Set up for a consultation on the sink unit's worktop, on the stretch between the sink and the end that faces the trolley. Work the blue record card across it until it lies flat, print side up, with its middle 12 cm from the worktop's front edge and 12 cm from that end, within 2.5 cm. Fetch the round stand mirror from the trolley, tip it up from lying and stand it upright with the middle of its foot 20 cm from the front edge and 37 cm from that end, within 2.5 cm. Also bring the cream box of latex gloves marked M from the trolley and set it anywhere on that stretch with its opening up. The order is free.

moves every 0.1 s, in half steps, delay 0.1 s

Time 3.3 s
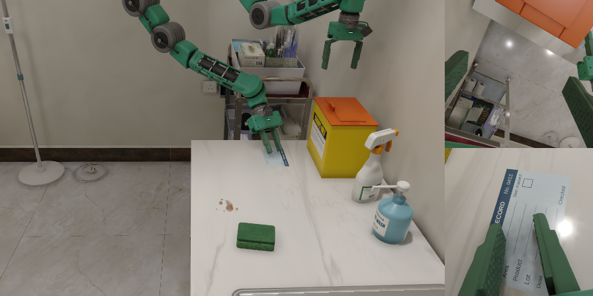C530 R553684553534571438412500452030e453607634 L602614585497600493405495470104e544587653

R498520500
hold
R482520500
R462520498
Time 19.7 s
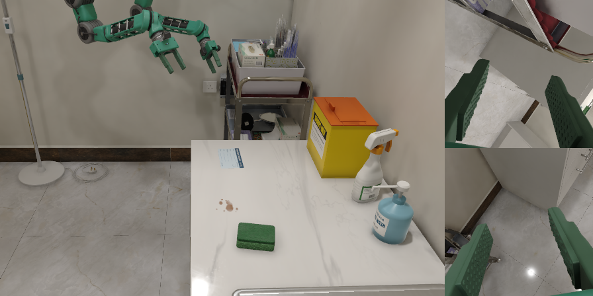C530 R460653661553570453434500425060e349635739 L500688768541568440539427444060e389635847

R500548500e500546500 L500548500e500546500
R500546500e500546500 L500544500e500546500
R500546500e500546500 L500544500e500546500
R500542500e500546500 L500542500e500544500
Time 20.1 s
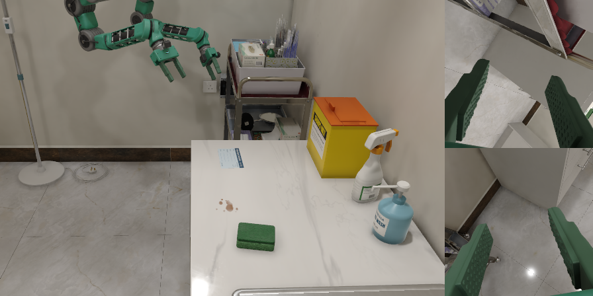C530 R460662661553571453434500425060e349644739 L500697768541568440539427444060e389644847

R500546500e500546500 L500548500e500544500
R500546500e500544500 L500546500e500546500
R500546500e500544500 L500544500e500546500
R500544500e500546500 L500542500e500546500
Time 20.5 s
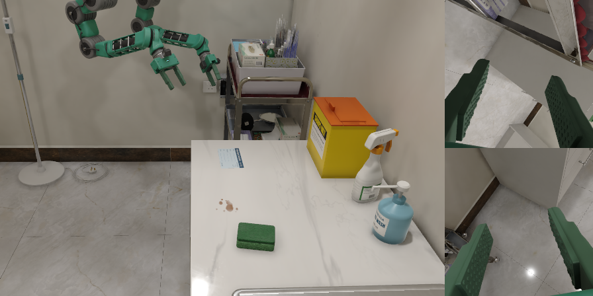C530 R460670661553570453434500425060e349651739 L500705768541568440539427444060e390651847

R500546500e500546500 L500546500e500546500
R500544500e500546500 L500544500e500544500
R500546500e500544500 L500546500e500544500
R500544500e500544500 L500544500e500544500
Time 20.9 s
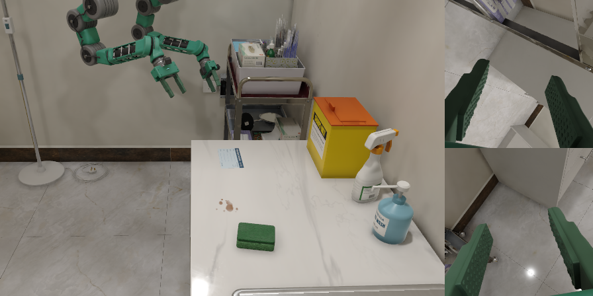C530 R460679661553571453434500425060e349660739 L500714768541568440539427444060e390660847

R500544500e500544500 L500544500e500544500
R500544500e500544500 L500544500e500544500
R500544500e500544500 L500546500e500544500
R500542500e500544500 L500544500e500544500
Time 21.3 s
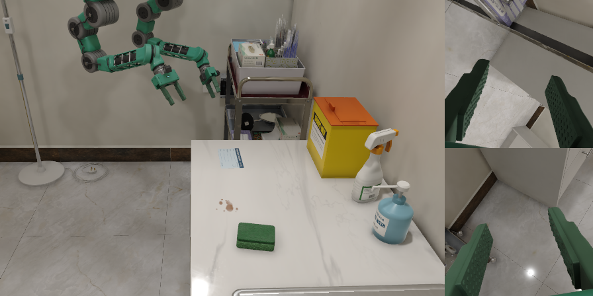C530 R460689661553571453434500425060e349671739 L500724768541568440539427444060e390671847

R500542500e500544500 L500542500e500544500
R500544500e500544500 L500542500e500544500
R500544500e500544500 L500544500e500544500
R500544500e500544500 L500544500e500544500
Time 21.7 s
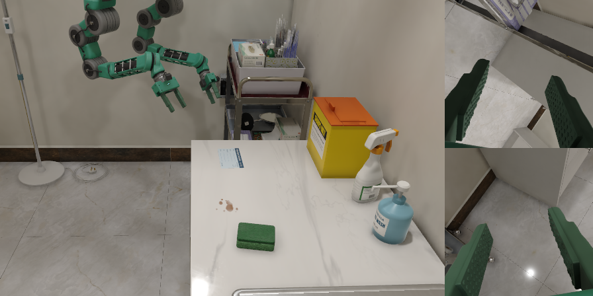C530 R460697661553571453434500425060e349679739 L500732768541568440539427444060e390679847

R500542500e500544500 L500544500e500544500
R500544500e500544500 L500544500e500544500
R500542500e500542500 L500542500e500542500
R500538500e500540500 L500536500e498540501
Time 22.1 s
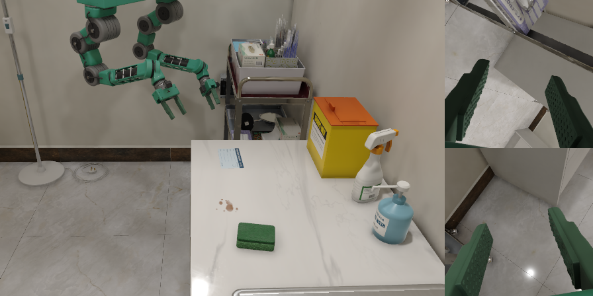C530 R460705661553571453434500425060e349686739 L500740768541568440539427444060e390686847

R500530500e502540499 L500530500e498540501
R500522500e502532499 L500522500e498532501
R500516500e502522499 L500516500e500520500
L500508500e500508500
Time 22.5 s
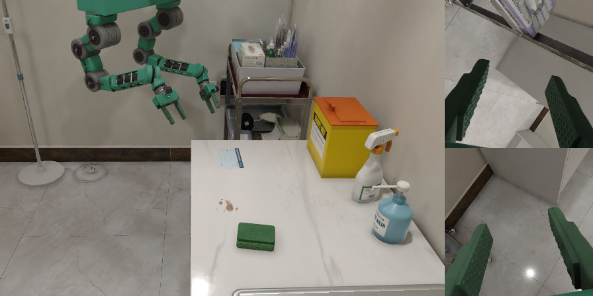C530 R460711661553570453434500425060e349694739 L500746768541568440539427444060e389694848

hold
hold
hold
L516508517500496500476
L533516541500492500500
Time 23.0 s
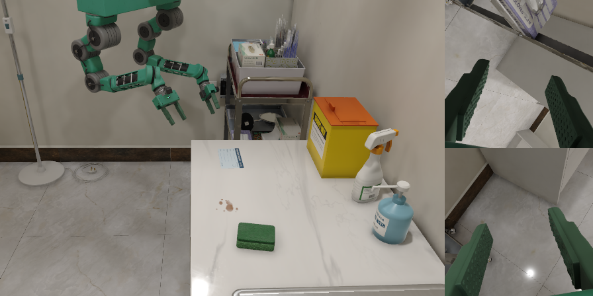C530 R460711661553570453434500425060e349695739 L500746768541568440539427444060e389695848

L551524564501486502500
L563528576501484502500
L571532586501482502500
L572534590500480500500
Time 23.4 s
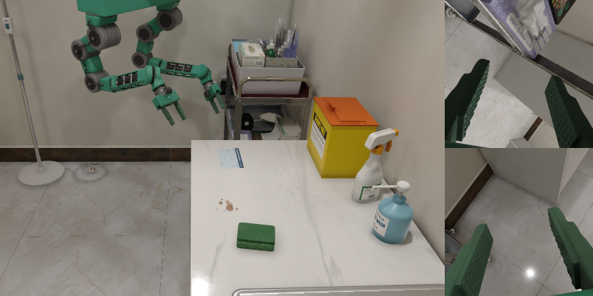C530 R459711661553571453434500425060e349695739 L509750778545569443544427447057e389697837

L575536591500480500500
L573538587501480497500
L573538585500478496500
L571540581500478494500
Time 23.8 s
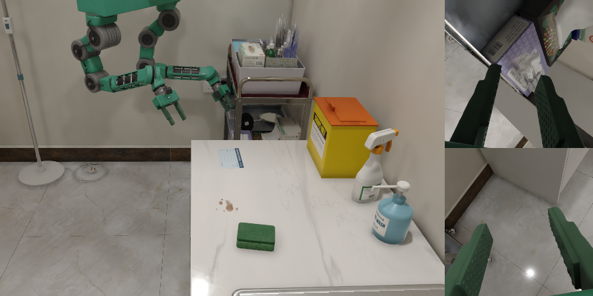C530 R459711661553570453434500425060e349695739 L523757796552568449550427454036e397703825

L566538573499480492500
L556536559499482492500
L556536553498486494500
L560538547497490497500
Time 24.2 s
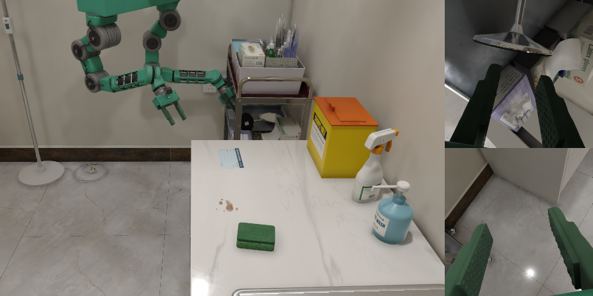C530 R460711661553571453434500425060e349695739 L538765812563564456552423462036e408708822

L569540543497498503500
L574540535495506509500
L572536525495516515500
L567536516495522519500
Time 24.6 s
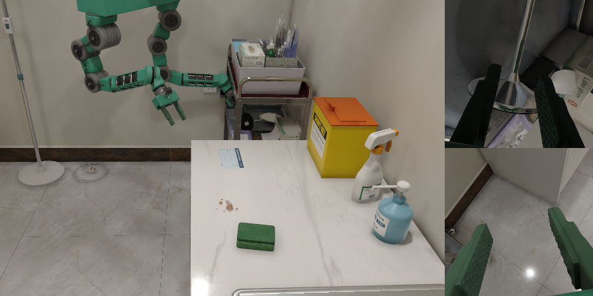C530 R459711661553571453434500425060e349695739 L551774820560565453554424465036e427712825

L562530510496526523500
L553526504496526523500
Re500498500 L542516503497522519500e602492530
L529514502497516514500
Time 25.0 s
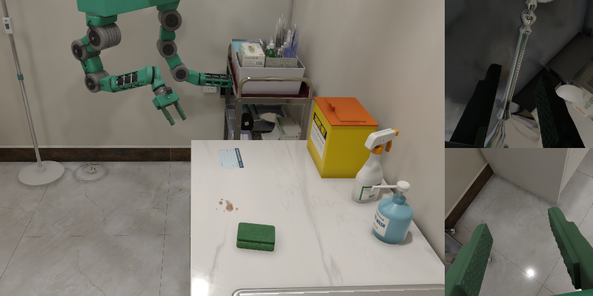C530 R460711661553570453434501425060e349695739 L562779821544570443558430458036e446711831

L513508501499508509500
hold
L499502498
L499502498500500500500
